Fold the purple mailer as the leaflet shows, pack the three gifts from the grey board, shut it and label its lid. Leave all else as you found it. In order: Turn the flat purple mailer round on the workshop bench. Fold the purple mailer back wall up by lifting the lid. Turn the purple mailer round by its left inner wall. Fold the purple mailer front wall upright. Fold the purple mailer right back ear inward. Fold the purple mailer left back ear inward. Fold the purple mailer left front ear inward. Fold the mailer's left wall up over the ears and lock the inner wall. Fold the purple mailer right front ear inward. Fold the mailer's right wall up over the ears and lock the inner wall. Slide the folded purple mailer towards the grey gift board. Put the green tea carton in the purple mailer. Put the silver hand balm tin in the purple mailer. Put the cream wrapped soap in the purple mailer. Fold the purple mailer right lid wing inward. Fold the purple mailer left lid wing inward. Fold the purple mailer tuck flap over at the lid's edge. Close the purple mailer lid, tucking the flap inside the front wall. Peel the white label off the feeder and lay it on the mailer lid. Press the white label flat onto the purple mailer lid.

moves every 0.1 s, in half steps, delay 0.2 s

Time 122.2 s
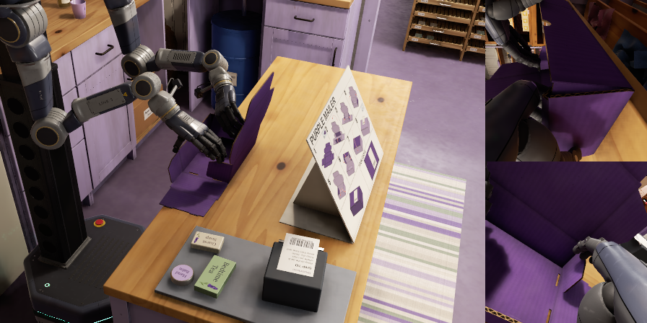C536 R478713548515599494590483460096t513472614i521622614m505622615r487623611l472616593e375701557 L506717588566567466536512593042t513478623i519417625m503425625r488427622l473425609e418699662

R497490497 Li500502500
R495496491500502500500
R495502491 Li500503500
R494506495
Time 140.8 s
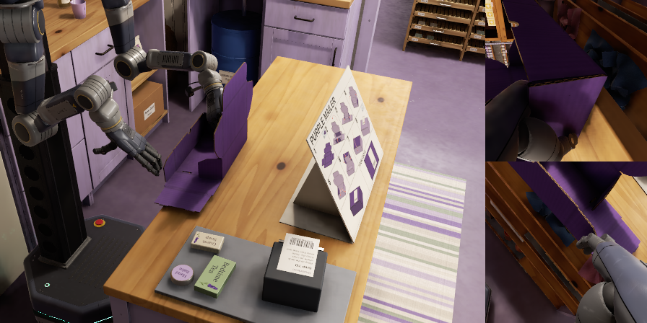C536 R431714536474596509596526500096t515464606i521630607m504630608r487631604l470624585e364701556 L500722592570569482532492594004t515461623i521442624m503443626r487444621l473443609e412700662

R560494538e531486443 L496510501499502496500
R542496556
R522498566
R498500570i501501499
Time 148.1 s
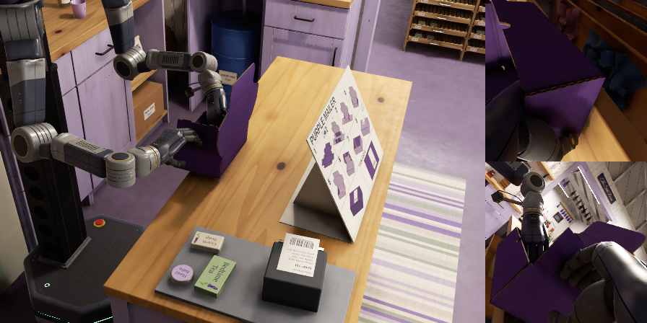C536 R470704537553571547530433568042t515518624i521576625m504575625r487576621l473578610e374695531 L500723593570569483532491594004t515462624i521442624m504443625r488445621l473443609e412700662

R522518523498508492500i500506501
R519522521500512494500i500507501
Ri500505501
R502506506 Lt502472486i500509496r500503499
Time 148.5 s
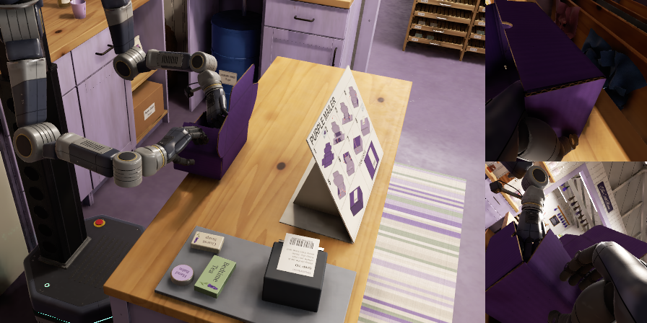C536 R475705540560567544525432569041t515518624i521574625m504575625r487576621l473578610e375696533 L500723592570570484531491595004t515462624i521443623m504443625r488445622l473443609e412700662

hold
hold
R509504510485504498500i500499500
R518506518472508498500i500498499
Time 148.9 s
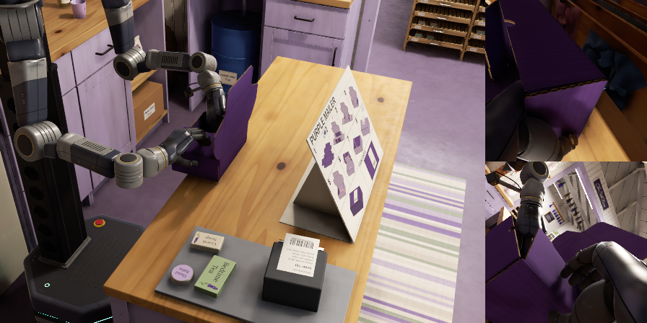C536 R476706541563566542526431568044t515518624i521579626m504575625r487576621l473578610e374697535 L500723592570569484531491595004t515462624i521443623m504443626r488444622l473443609e412700662

R516506518470508499500i500497499
R513508515470506499500
R510512512470506497500i501498500
R509514510470506497500i501498500
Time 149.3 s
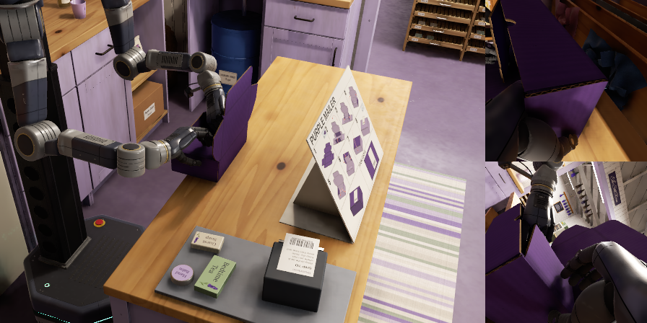C536 R479708543565570529528442577043t515518624i521577625m504575625r487576621l473578610e373697537 L500723592570569484531491595004t515462624i521443623m504443626r487444622l473443609e412700662

R507514508470506499500i501497500
R502514508472506498500
R502510506483504499500i500498500
R501504502494502500500t501501500
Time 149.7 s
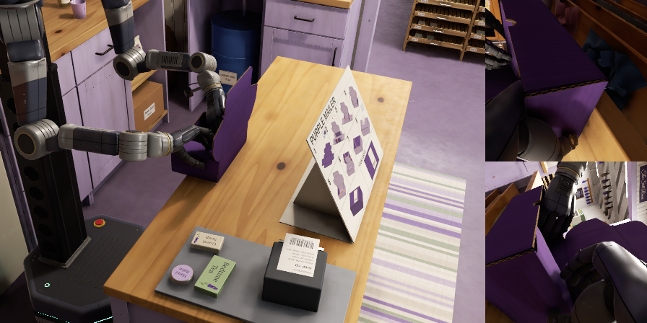C536 R481711544567574509531461587043t515517624i522576625m504575625r487576621l473578610e372698540 L500723592570569484531490595004t515462624i521443623m504443626r487444622l473443609e412700662

Rt501502500 Li499508497r501505498
hold
R501500502498500499500t500501500m500496500r500496500l500497500
R501504502491502497500t500499500i499500500m500495500r500495500
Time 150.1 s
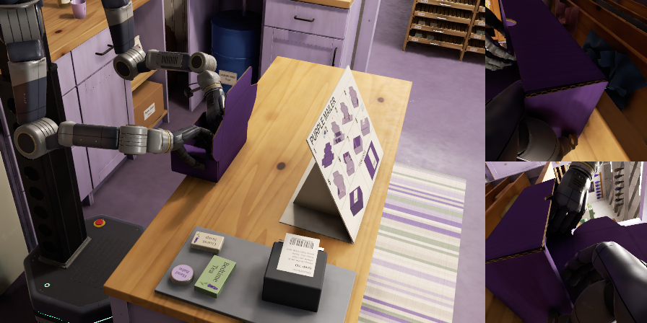C536 R481712544568574502532468589042t515518624i522575625m504575625r487576621l473578610e371699542 L500723592570569484531490595004t515462624i521443623m504443626r488444622l473443609e412700662

R502510501482502497500m500495500r500495500l500497500
R502514501479502498500m500495500r500495500l500497500
R502514501477502499500i501500500m500495500r500495500l500496500e494502502
R502514499476502503500i501500500m500495500r500495500l500496500
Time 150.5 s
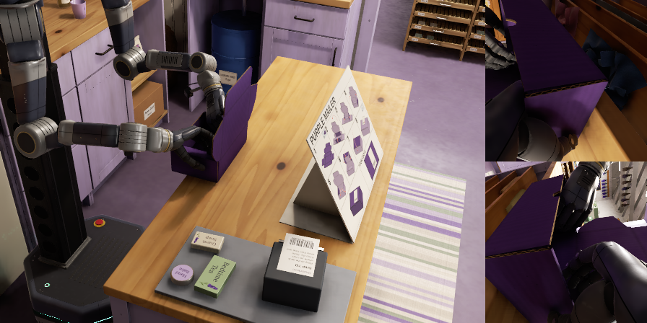C536 R482713544569572495533475591041t515517624i520576625m504570625r488571621l473575610e370699543 L500723592570569484531490595004t515462624i521443623m504443626r488444622l473443609e412700662

R501516498476502505500t500502500m500499500r500499500l500496500
R502514499477500507500t501508499i500496500m500499499
R499512498480500508500m500499499r500501500
R499508496487500506500t500507499i500495499m500497499r500499500l500498500
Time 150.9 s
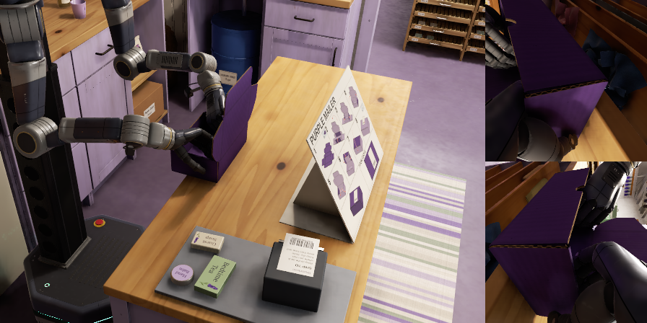C536 R482716543568571482534492594039t515518624i521576625m504568626r488566621l473570610e370700544 L500723592570569484531490595004t515462623i521442623m504443626r488444622l473443609e412701662

R496502495t500505500m500497500r500498500l500497500
R496500495i500496500m500497500r500497500
R498500494t500504500i500496500m500496500l500498500
R498506494502502506500t500505499i500494500m500495499r500498500l500498500
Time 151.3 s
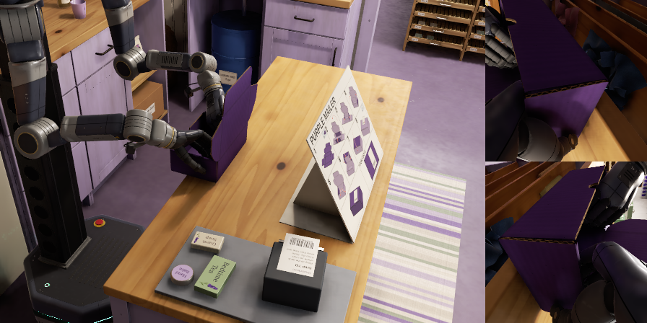C536 R482718542565572476534500594028t516527624i521573625m504566625r488565621l473567610e371699542 L500723592570569484531491594004t514462623i521442623m504443626r488444622l473443609e412701662

R500510494506502513500t500507498i500493499m500494499r500497500l500497500 Lt504472487m500509497
R501512498507500515500t500507498i500494499m500494499r500497500l500497500
R499514498505500517500t501507499i500494499m500494499l500497500
R499518498505500517500t501508498m501493498
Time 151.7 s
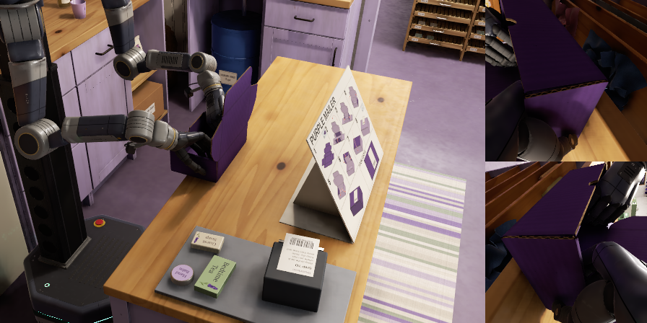C536 R482719541561576478534500594020t515531623i521568625m504564625r488562622l473564610e372699540 L500723592570569484531491594004t515462624i521442623m503443626r488443622l473443609e412701662

R499520498505500517500t502509498i500494499r500499500
R499518496t502511497i500493499
Ri500493498m501491497r500498499
Rt503513496i500492498
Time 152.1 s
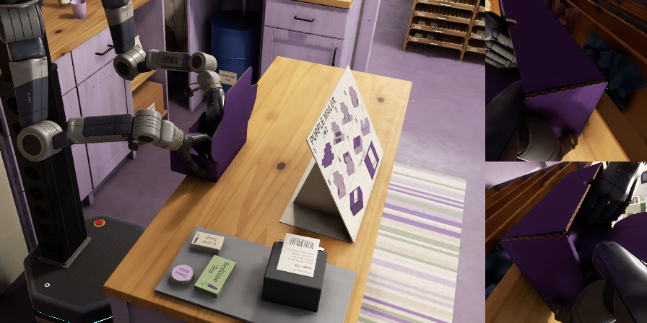C536 R482720542553583481534500594021t514531623i521568625m504565626r487561622l473562610e376696535 L500723592570570484531491594004t515461624i521442623m503443626r488443622l473443609e412701662

Rt503514496
Rt504515495i500491498m500490497
R497516497t504516495
Rt504517495i500490498
Rt504518494m501490497
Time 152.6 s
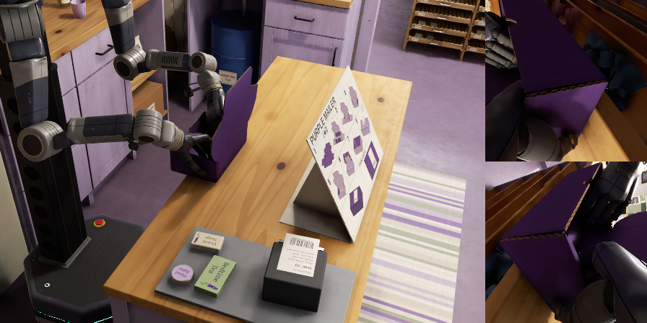C536 R482720542553583481534500594020t514531623i521568625m503564625r487561621l473562610e376696534 L500723592570570484531491594004t515462624i521442623m503443626r488443622l473443609e412701662

hold
Rt505520493i500489497m501489496
hold
Rt505522492i500488497r500498500
hold
Rt505524490i500487496m501488495
Rr501497499
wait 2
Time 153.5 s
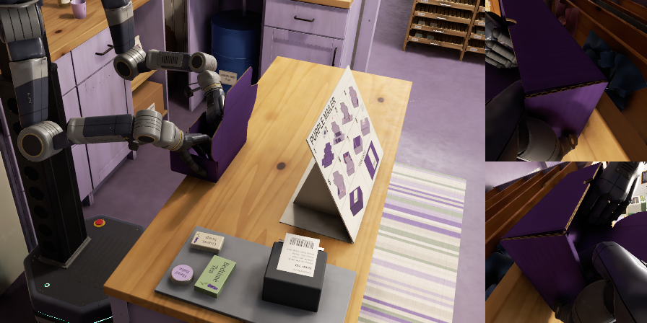C536 R482720541553583481534500594018t515532623i521567625m503564625r487560621l473562610e376696534 L500723592570570484532491594004t515462624i521442623m503443626r488443622l473443609e412701662

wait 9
Rt506523491
hold
hold
Lt504473487i500508497m501510495r500506497
hold
hold
hold
hold
hold
hold
R497510497505500503500
R494504495509498501500
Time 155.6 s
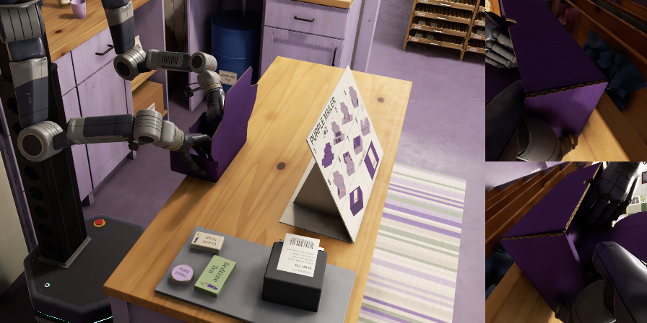C536 R482720541553583481534500594018t515532623i521567624m503564625r488560621l473562610e376696534 L500723592570570484532491594004t515462624i521442623m503443626r487444622l473443609e412701662

R494500495510496499500
R495494497510496497500
R497494497508498498500t506524491i499485496m501485495r500497499l500499500
hold
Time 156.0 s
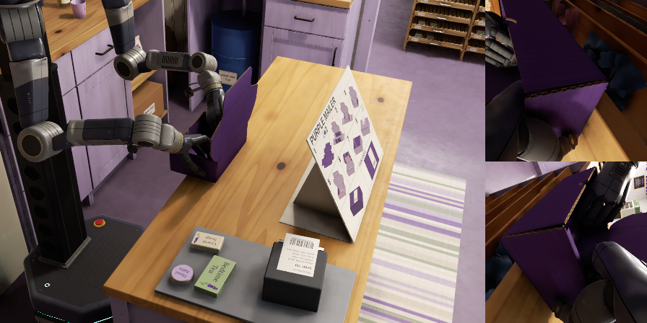C536 R481720541553584488531494595017t516533622i521566624m503563625r488560621l473562610e376696534 L500723592570570483532491594004t515462624i521442623m503443626r487444622l473443609e412701662

Rt505523491i499488497r500497499l500497500
Rt505523491m501487495r500497499l500497500
hold
Rt505522491m501489496r500497499l500497500
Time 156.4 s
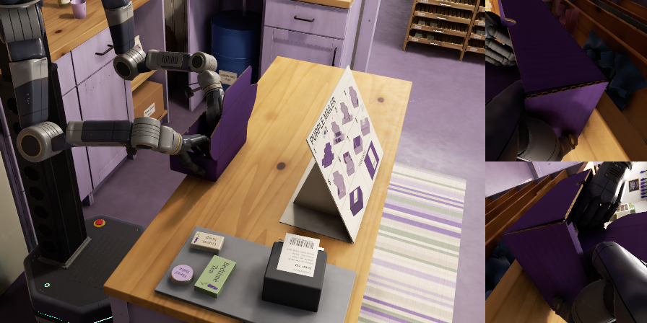C536 R481719540554583490531492595007t516537622i521559623m504558624r488558621l473560610e376696534 L500723592570569483532491594004t515462624i521442623m503443626r487444621l473443609e412701662

Rt504522491m501488496
Rt504523490i500494498m501488495l500497499
Rl500497499
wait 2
R498500507496504493500t504518493i500497499m501490495 L499510502496502499500t503478491i500504499m501508497r501504498
R494502508490508486500t503514495i500500501m500491496r500499500 L499512504494504500500t503482492i500502499m501506497
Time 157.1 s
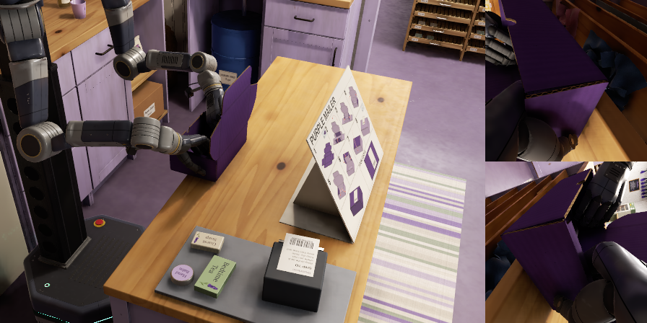C536 R481719540554584490530492595004t516538622i521557623m504556625r488557620l472557609e376696534 L500723592570569483532491594004t515462624i521442623m503443626r487444621l473443609e411701662

R494504508487508483500t502511496i500501501m500492496 L499516504494504500500t502485494i499500500r501503499
R497506509485506484500t502509498i500502501l501498500 L501518504492504500500t502486495i500499500m501505498
R496510507487506485500t502508498 L502520506492506500500t502488496r500502499
R498514507490506486500t502507498i500498499m501493497l501499500 L502524506492506500500t502488496r500501500
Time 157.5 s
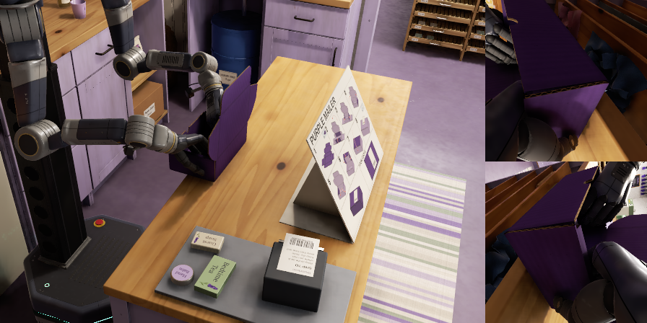C536 R480720541560578482534495594005t516537622i521558624m504556625r487557621l472557609e372698540 L500723592569569480533493594005t514463624i521442623m503443626r488443621l473443609e412701662

R500526506493504490500t501506498i500498499r500501500 L502526508492506500500t502489496
R502538506 L502528508491508499500m500504498
R503536503t500507498m500496499 Lt503489497i500499500
Rt501507498i500501500m500497499 L504530507t503489497r500502499
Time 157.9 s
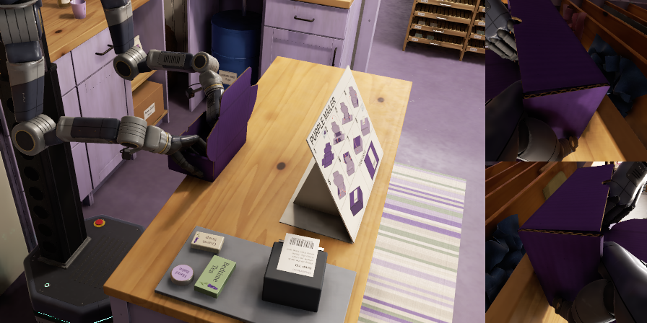C536 R479721541567570474537499593006t516536623i521557624m504555625r488557621l473556610e367700549 L500723592568570478534497594006t513464624i521441623m504443626r488443622l473443609e412700662

L506530506i500498501
Ri500500501m500496499 Lt504490497
Rt502507498i500499500
hold
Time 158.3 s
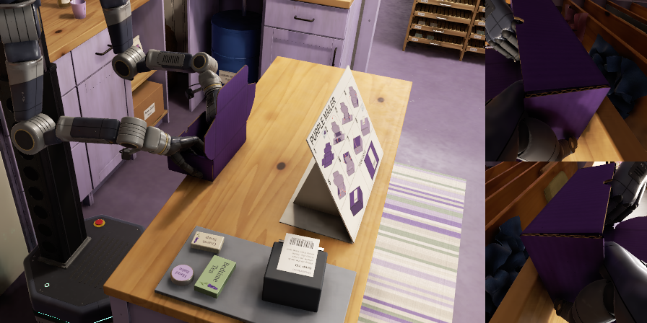C536 R479722541565571474538499593007t514535623i521558624m504555625r487558621l473556610e368700548 L499723592568569477534498594006t512464624i521442623m504444625r487443622l473443609e412700662

R506524500t502510497i500498499m500495498l500499499 L506528506496508499500t504487496i500499500
R502516501496500495500t503517494i500495498m500493497 L506520506496510499500t505481493i500502499m501506497r500503499
R501506502496502495500t504518494i500494498r500499500 L506508506496512499500t505479492i500503499
R497496503496504493500t504518494m501492497 L506498505496512499500
R495488504 L502490506r501503499
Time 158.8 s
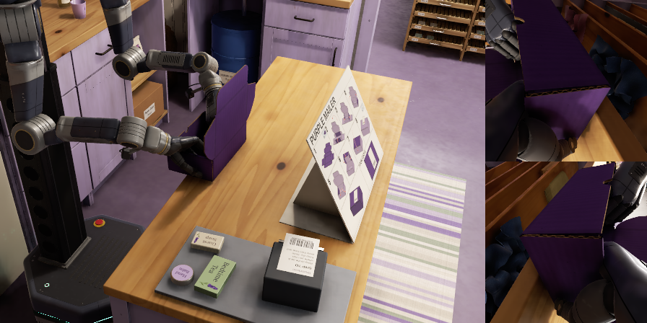C536 R478722541564572473538500592005t513536623i521556623m504555626r487558621l473555609e368701549 L499723592568570476535498594006t512464624i520442623m504444625r487443622l473443609e412701662

R497488505498496494500t503518493i499494498m501491496 L493490511493504498500m500507497
R500492506499490496500i499493498m500490496r500499500 L485492513495496497500i500503499l500501500
R500498506499488498500l499500500 L479494515498490499500t503481493
R502500506501490498500 L481498514498490501500
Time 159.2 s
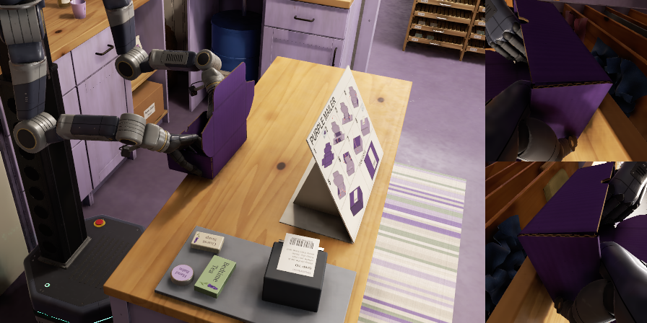C536 R479721542565570472539500592004t514537623i521556624m504556626r487557621l473556609e366701552 L500722593567570473538499592005t513463623i520443623m505443625r488443622l473443609e412701663

R503500503501494498500 L490500507498494501500
R501500502500498500500 L497500503
hold
hold
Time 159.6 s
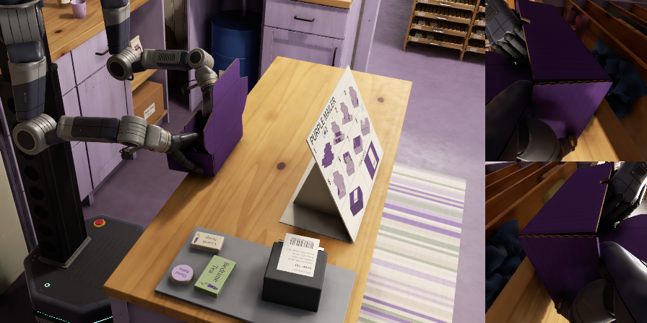C536 R479721543568569477532500595004t514536623i521556624m503555626r487557621l473556609e367701549 L497721595569569477532499595005t513462624i520442623m504443626r488443622l473443609e406701662

hold
hold
R498500499
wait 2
R496500501
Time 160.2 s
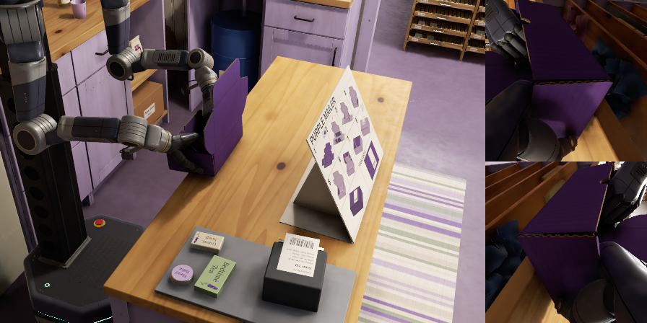C536 R479721543568570477532500595004t514536623i521556624m503555626r487557621l472556609e368701549 L497721595568569477532499595005t513462624i520442623m504443626r488443622l473443609e405701662

hold
R498500501t502518493m502490495l501499500
B504499500
B514495498
Lt502482493i500504499m500508496l501501499 B527490497
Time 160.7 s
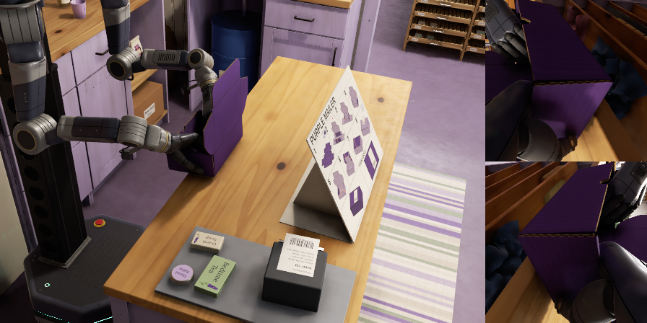C536 R479721543568570477532500595004t514536623i521556624m503555626r487557621l473556609e367701549 L497721595568569477532499595005t513462624i520442623m504443626r488443622l473443609e405701662

B538486496
B544484495
B544483495
B538486496
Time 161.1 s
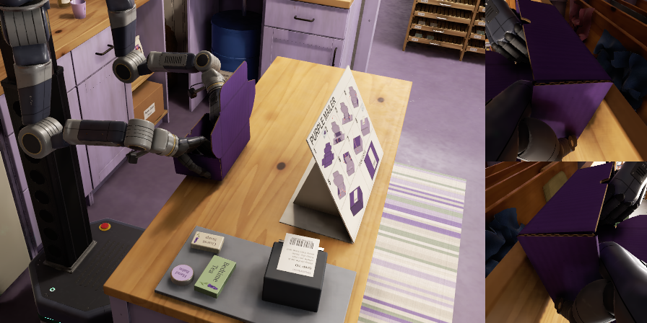C536 R486720536568569476532500595004t514536623i521556624m504555626r487557621l473556609e376701542 L504721588569569476533500594005t513462624i521443623m504443625r488443622l473443609e415701655

B527490497
Ll500499500 B513495498
hold
hold
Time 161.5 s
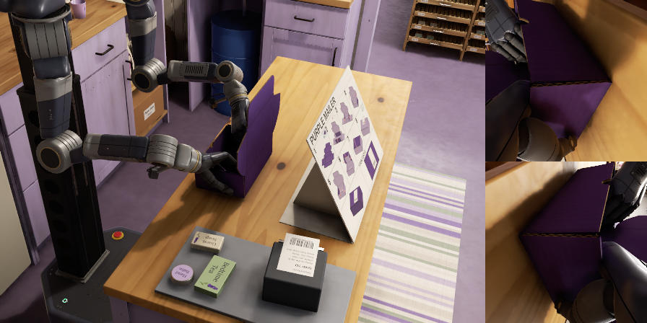C536 R501721522567571476534500594004t514536623i521556624m504555626r487557621l473556609e389701530 L519722573567570476534499594004t513462624i521443623m504443625r488443622l473443609e429701643

hold
hold
hold
hold
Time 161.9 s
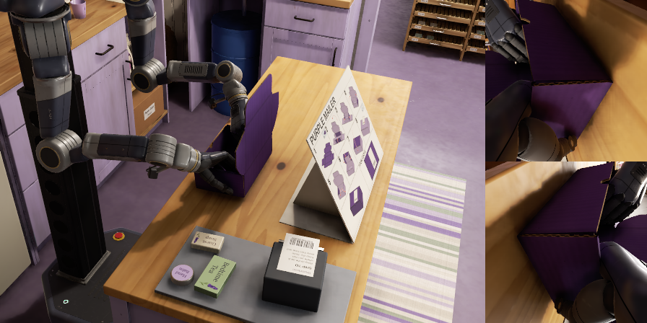C536 R500720522567570476534500594004t514536623i521556624m504555626r487557621l473556609e389701530 L518721574568569475534500594005t513462624i521443623m504443625r488443622l473442609e429701642

hold
hold
R498498501500500500500t501512496i500496498m500494497 L498498501500500500500t501488496i500503499m501506498r500502499
Rt500503499i500499499m500498499 Lt500497499i500501499m500501499r500501500
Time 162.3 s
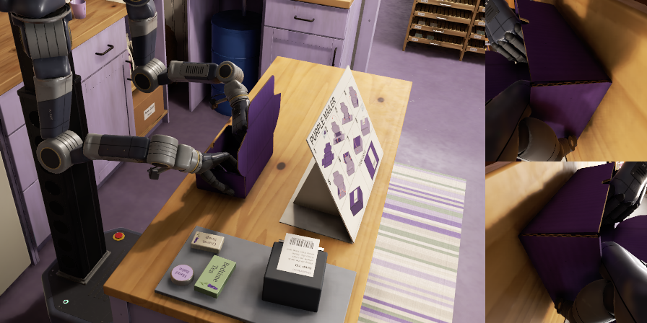C536 R500721522567570476534500594004t514536623i521556624m504555626r487557621l473556609e389701530 L519721573567570476534499594005t513462624i521443623m504443625r488443622l473442609e430701642

Rt500499500i500501500m500501500r500501500l500501500 Lt500501500i500499500m500499500r500499500l500499500
Rt500498500i500502500m500502500r500503500l500503500 Lt500502500i500497500m500498500r500497500l500497500
Rt500497500i500503501m500503500r500504500l500504500 Lt500503500i500496501m500497500r500496500l500496500
Rt500495500i500506501m500507500r500506500l500507500 Lt500506500i500494501m500493500r500493500l500493500
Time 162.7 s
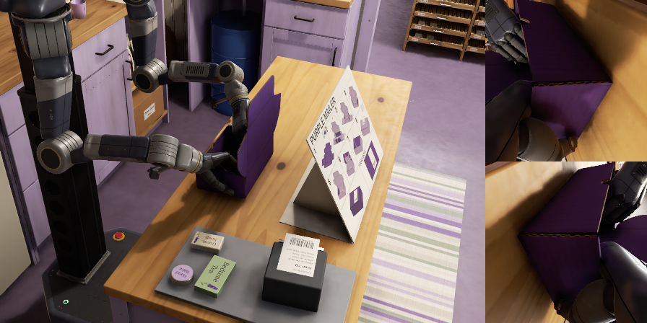C536 R500721522567571476534500594007t514535624i521557624m504556626r487557621l473556609e389701529 L519721573567570476534499594007t513464624i521442623m504442626r488442622l473441609e430701642

Rt501487501i500515501m500511499r500513501l500512501 Lt501515500i500485501m500487499r500486500l500489501
Rt501488500m500515499r500513501l499516500 Lt502514500i500487501m500487499l500489501
Rt501491500r500510500 Li500492501m500492500l499490500
Ri500503500m500506500l499507499 Li500499500
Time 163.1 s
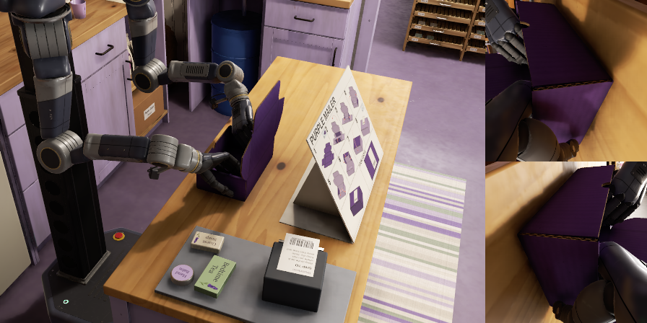C536 R500721521567570476534500594021t514529624i521565625m504564626r487565621l473564609e389701529 L519721573567570476534499594022t513471624i521433624m504434626r487433622l473433609e430701642

hold
Rl500501500
hold
Li500499501
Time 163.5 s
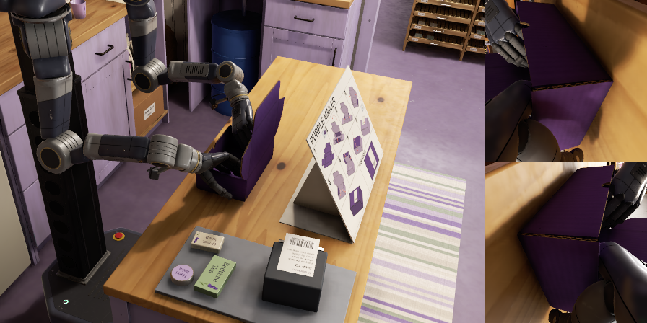C536 R500721522567570476534500594040t515520624i521574625m504574625r487575621l472577609e389701529 L519721573567570476534499594040t515481624i521426625m504426625r487426622l472423609e430701642

R493490504 L493486504501500502500
R476460511501504504500 L476444511502502508500
R460434514502506508500 L461408524503504510500
R457426509506504513500 L457402544501504504500
R458426500508502520500 L465420563499502496500
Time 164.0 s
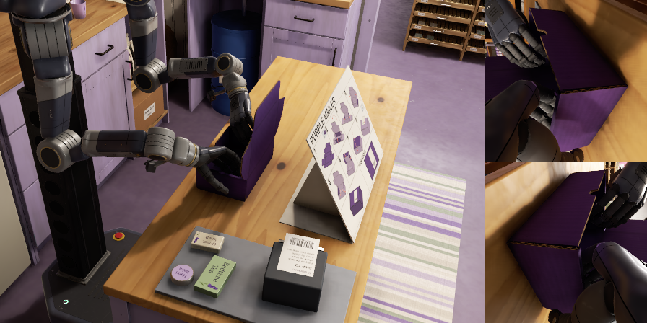C536 R497715523565572475536500593040t515519624i521574625m504574625r487575621l473577609e389701531 L516713575564572476535500593040t515481624i521425626m504426626r487426622l472423609e431701642

R458426486511500530500 L485456574496500495500
R461438476512500532500 L507488584496500495500
R479466486508500519500 L525502597498500492500
L537506608498500494500
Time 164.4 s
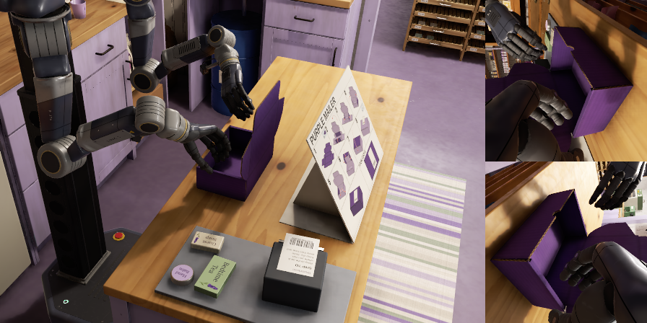C536 R487699522551583480537500593040t515519624i521574625m504574625r487575621l473577609e393699522 L510699589566571474537501593040t515481624i521425626m504426626r487426622l472423609e428701642

R499498502 L545508614499500496500
L544508602499498496500
L524504558
hold
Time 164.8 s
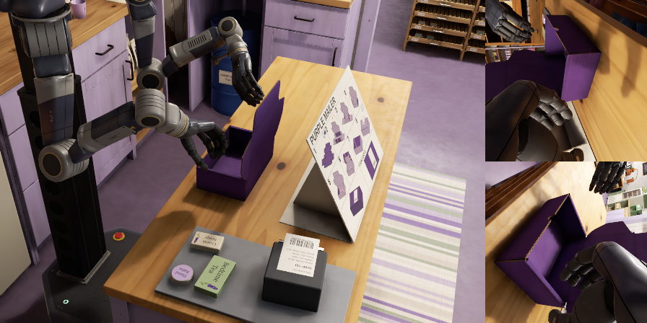C536 R485697521547586482537500593040t515519624i521574625m504574625r487575621l473577609e396697515 L519701612569567472537501593040t515481624i521425626m504426625r487426622l472423609e431701643

L498500499502500499500
hold
hold
Ri500501501
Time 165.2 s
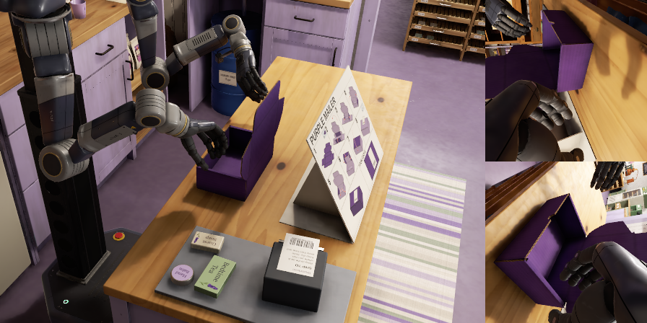C536 R486697520547586482537500593040t515519624i521574625m504574625r487575621l473577609e396697515 L521701617569567473536500593040t515481624i521425626m504426625r487426622l472423609e434701644

Rt500495501i500507501m500503500r500498500
Rt500485502i501516502m500512501r501484492l502490499
Rt500476501i502526500m501523501r502469473l504474489
Rt500475498i502524497m502526499r502470455l506463467
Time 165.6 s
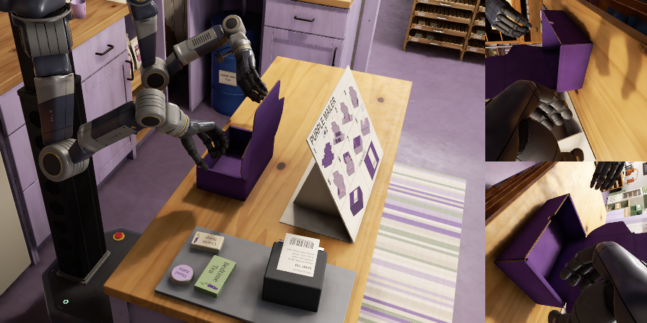C536 R486697521547586481537500593046t515517625i521578626m504576626r487573621l473577609e396697515 L521701617569567473536500593040t515481624i521425626m504426625r487426622l472423609e434701644

Rt500483497m502519499r502484456l504474455
Rm501510499r501496477l501490466 L498498501
Rl500500484
Rr500500498l500501496
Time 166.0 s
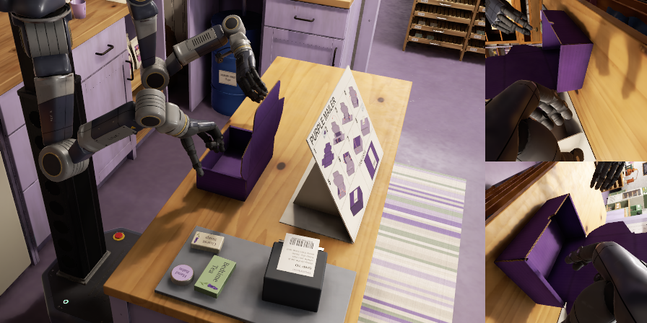C536 R486697521547586482537500593096t515489624i523605624m506605626r490540571l479537569e396697515 L521701617569567473536500593040t515481624i521425626m504426625r487426622l472423609e434701644

R497500497502508501500t500505501i500490501m500494499r500501497l501501498
R492500488512530505500t500511501i500484501m500488499
R489500476519552507500t500513501i500486501m500488500
R488500466519560509500t500511500i500494500m500489500r500500499
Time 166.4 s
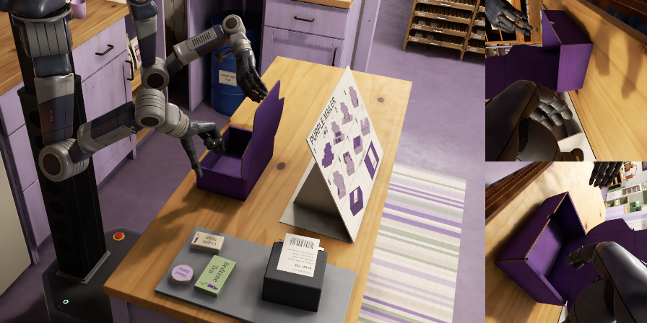C536 R485697520545587481542498591095t515491624i523599625m506603625r490540567l479539560e396697515 L521701617569567473536500593040t515481624i521425626m504426625r487426622l472423609e434701644

R486500460519558509500t500505500i500498500m500494500
R486500454519556509500i500498500m500499500
R487500450519556507500t500502500i501499500m500499500
R487500443517554507500
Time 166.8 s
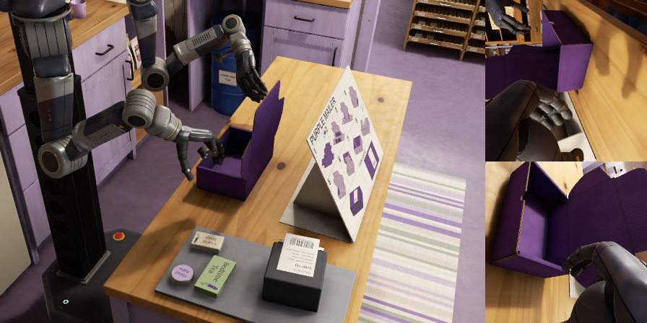C536 R482698512529593478577490563071t515503624i523589625m506590625r490540566l479539560e393699522 L521701617569567473536500593040t515481624i521425626m504426625r487426622l472423609e434701644

R491500436517552507500t500501500
R502500424517552507500e510490465
R512500409517550507500
R522502393517548507500
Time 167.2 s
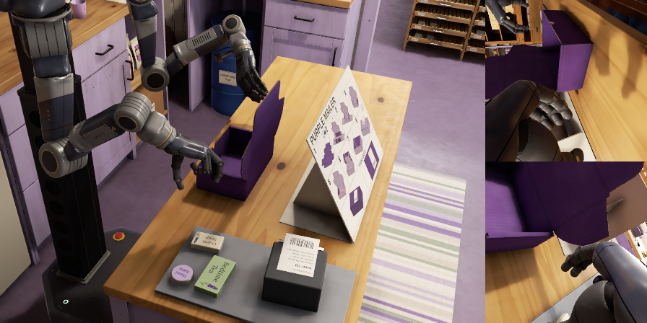C536 R480698498515597483596489525069t515505624i524588625m506590625r490540566l479539560e393699522 L521701617569567473536500593040t515481624i521425626m504426625r487426622l472423609e434701644

R531500384514548506500
R539500380514544506500
R540500377512540505500
R542498376511538503500
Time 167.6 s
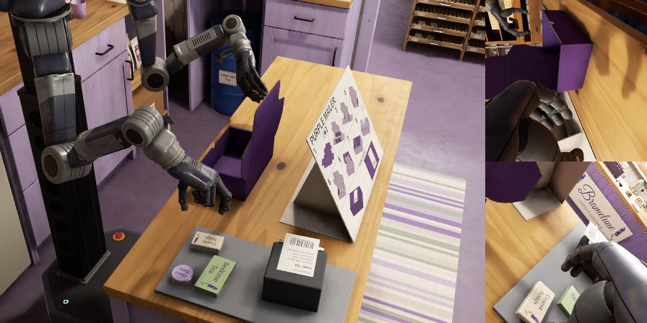C536 R486699474504600492599495487069t515505624i524588625m506589625r490540566l479539560e399694509 L521701617569567473536500593040t515481624i521425626m504426625r487426622l472423609e434701644

R537498395509530503500
R518498442505516503500
hold
R499498502498500499500
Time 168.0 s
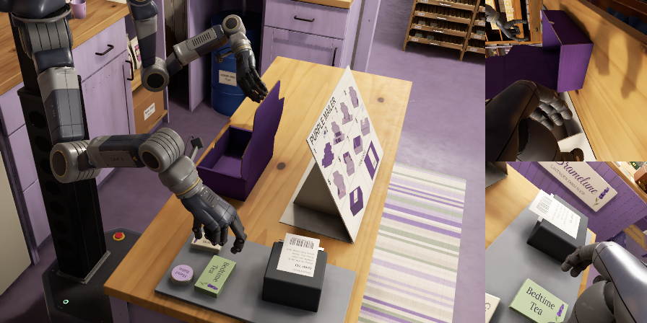C536 R494699450499600501592501462069t515505624i524588625m506589625r490540566l479539560e410682495 L521701616569567473536500593040t515481624i521425626m504426625r487426622l472423609e434701644

hold
hold
R499500502
hold
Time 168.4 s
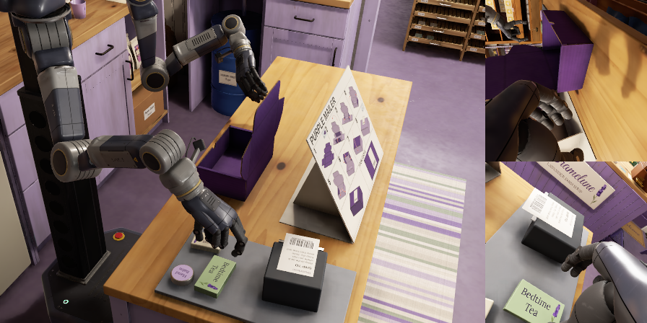C536 R494699449500600500592500461069t515505624i524588625m506589625r490540566l479539560e411681494 L521701617569567473536500593040t515481624i521425626m504426625r487426622l472423609e434701644

R496524501
R496558499e484518515
R496578499498502501500e481522520
R496580499
